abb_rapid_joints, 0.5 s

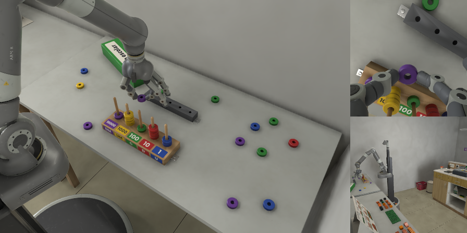R joints -17 18 -14 118 -8 52 35, 519 40 105, 0 0 -100, 67 -75 0, 28, tips 0 -28 175, 30 97 175, 0 23 177, -30 98 175. Torso joints 695. Base. Camera 94 -692 880, 43 53 -73, 77 -64 -2
MoveAbsJ [-17.0,18.5,-13.6,117.8,-7.7,51.6,34.6], vmax, fine, tool0;
g_MoveTo 28.4;
Set_thumb [0.0,-28.2,175.0];
Set_index [30.3,97.1,174.9];
Set_middle [0.0,23.5,177.0];
Set_ring [-30.3,97.6,175.1];
Set_torso [694.7];
Set_base [0.0,0.0,0.0];

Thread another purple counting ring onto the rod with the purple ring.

MoveAbsJ [-15.6,10.5,-10.3,120.5,-12.6,57.6,15.4], vmax, fine, tool0;
g_MoveTo 13.6;
Set_thumb [0.0,-11.9,169.6];
Set_index [30.3,95.7,175.5];
Set_middle [0.0,0.1,167.8];
Set_ring [-30.3,95.3,176.4];
